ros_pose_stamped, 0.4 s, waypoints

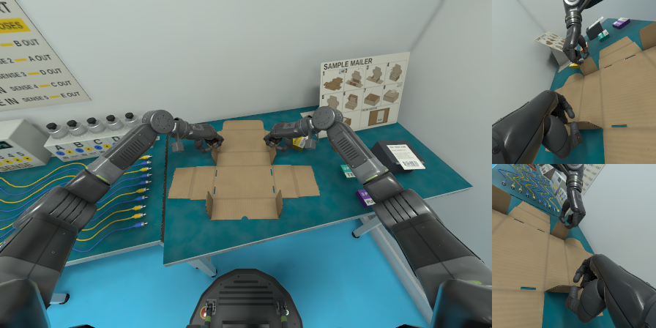R 586 -111 60, 7 16 -98, 41 90 18, 0, tips 18 37 104, 18 61 108, 6 43 74, -10 40 66, -22 39 60. L 580 127 61, 9 -15 -98, -46 87 -17, 1, tips 18 -37 104, 18 -61 108, 6 -44 74, -10 -40 66, -22 -39 60. Base. Head 0 47. Camera 115 0 570, 61 0 -79, 0 -100 0
right_pose: {position: {x: 0.5864, y: -0.1106, z: 0.0601}, orientation: {x: 0.210, y: 0.974, z: 0.086, w: 0.018}}
right_gripper: {position: 0.0004}
right_thumb: {thumb_x: 0.0184, thumb_y: 0.0365, thumb_z: 0.1035}
right_index: {index_x: 0.0180, index_y: 0.0607, index_z: 0.1081}
right_middle: {middle_x: 0.0061, middle_y: 0.0432, middle_z: 0.0738}
right_ring: {ring_x: -0.0100, ring_y: 0.0397, ring_z: 0.0663}
right_little: {little_x: -0.0217, little_y: 0.0393, little_z: 0.0597}
left_pose: {position: {x: 0.5798, y: 0.1265, z: 0.0610}, orientation: {x: -0.239, y: 0.967, z: -0.084, w: 0.023}}
left_gripper: {position: 0.0008}
left_thumb: {thumb_x: 0.0183, thumb_y: -0.0366, thumb_z: 0.1038}
left_index: {index_x: 0.0179, index_y: -0.0612, index_z: 0.1081}
left_middle: {middle_x: 0.0063, middle_y: -0.0436, middle_z: 0.0742}
left_ring: {ring_x: -0.0096, ring_y: -0.0402, ring_z: 0.0663}
left_little: {little_x: -0.0216, little_y: -0.0389, little_z: 0.0599}
base: {forward: 0.0000, left: 0.0000, turn_left: 0.000}
head: {pan: -0.001, tilt: 0.820}

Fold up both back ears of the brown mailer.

right_pose: {position: {x: 0.5851, y: -0.0632, z: 0.0410}, orientation: {x: 0.210, y: 0.974, z: 0.086, w: 0.017}}
right_gripper: {position: 0.0024}
right_thumb: {thumb_x: 0.0186, thumb_y: 0.0337, thumb_z: 0.1067}
right_index: {index_x: 0.0180, index_y: 0.0605, index_z: 0.1082}
right_middle: {middle_x: 0.0060, middle_y: 0.0433, middle_z: 0.0739}
right_ring: {ring_x: -0.0101, ring_y: 0.0399, ring_z: 0.0655}
right_little: {little_x: -0.0213, little_y: 0.0392, little_z: 0.0589}
left_pose: {position: {x: 0.5815, y: 0.0797, z: 0.0432}, orientation: {x: -0.239, y: 0.967, z: -0.084, w: 0.024}}
left_gripper: {position: 0.0030}
left_thumb: {thumb_x: 0.0186, thumb_y: -0.0338, thumb_z: 0.1064}
left_index: {index_x: 0.0180, index_y: -0.0616, index_z: 0.1080}
left_middle: {middle_x: 0.0063, middle_y: -0.0435, middle_z: 0.0750}
left_ring: {ring_x: -0.0097, ring_y: -0.0407, ring_z: 0.0661}
left_little: {little_x: -0.0209, little_y: -0.0389, little_z: 0.0604}
base: {forward: 0.0000, left: -0.0001, turn_left: 0.000}
